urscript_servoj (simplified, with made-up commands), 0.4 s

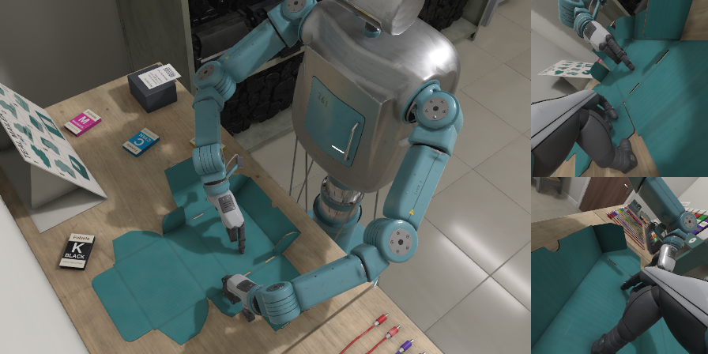R joints 62 15 -70 79 72 -58 -26, 483 38 13, 1 1 -100, 18 98 1, 70, tips 16 -12 122, 16 103 124, 6 43 74. L joints 58 27 -45 51 90 -70 -86, 588 202 -1, 17 -8 -98, -5 99 -9, 26, tips 17 -18 106, 17 -75 107, 6 -43 74. Torso joints 347. Base. Camera 919 648 1169, -42 -48 -77, -79 61 5
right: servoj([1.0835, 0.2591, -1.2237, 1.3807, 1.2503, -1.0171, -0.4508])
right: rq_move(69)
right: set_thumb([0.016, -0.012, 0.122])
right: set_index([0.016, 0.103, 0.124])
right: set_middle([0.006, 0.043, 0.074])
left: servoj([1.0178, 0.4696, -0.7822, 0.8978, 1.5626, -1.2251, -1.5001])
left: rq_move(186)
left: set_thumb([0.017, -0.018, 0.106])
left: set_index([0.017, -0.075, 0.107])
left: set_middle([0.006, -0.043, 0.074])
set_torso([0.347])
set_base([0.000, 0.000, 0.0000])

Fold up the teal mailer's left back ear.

right: servoj([1.0623, 0.2644, -1.2304, 1.3661, 1.2484, -1.0028, -0.4658])
right: rq_move(108)
right: set_thumb([0.020, -0.008, 0.123])
right: set_index([0.017, 0.090, 0.127])
left: servoj([1.0524, 0.4902, -0.8231, 0.9858, 1.5703, -1.2275, -1.3986])
left: set_thumb([0.016, -0.018, 0.107])
left: set_middle([0.006, -0.044, 0.074])
set_base([0.000, 0.000, -0.0002])
